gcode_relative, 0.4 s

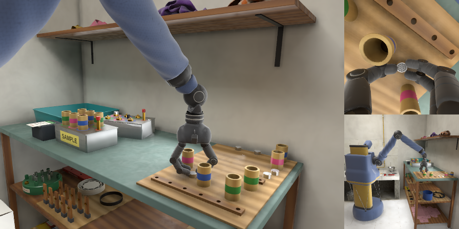R 114 -976 21, -1 0 -100, 61 79 -1, 16, tips 0 -21 159, 15 17 160, -15 18 160. Base. Camera -522 -526 372, 85 -49 -19, -50 -87 2

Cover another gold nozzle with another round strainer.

G91 G1 X1.7 Y0.4 Z9.5 A0.0 B0.0 C0.0 S1.0
M100 (thumb) 0.0 -1.0 1.0
